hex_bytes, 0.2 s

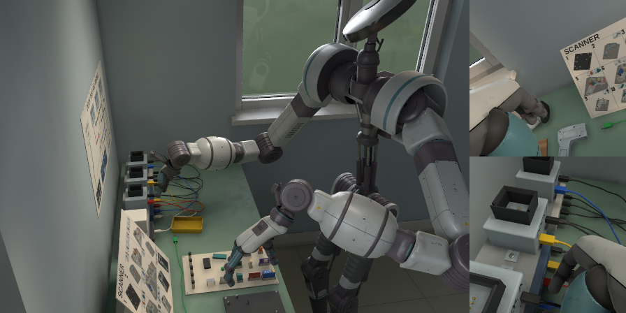R -329 1078 1580, -35 86 -38, -9 38 92, 14, tips 24 34 133, 26 82 136, 9 54 93. L 54 859 911, 0 100 0, 89 0 46, 119, tips 21 14 152, 30 -130 154, 6 -130 154. Base. Camera 1911, 0 49 87, 100 -1 0

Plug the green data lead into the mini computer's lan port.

6EB7BA6E57DB803811E2C800800800800800800800800800800800800800800800000800800800800800800800800800800800800
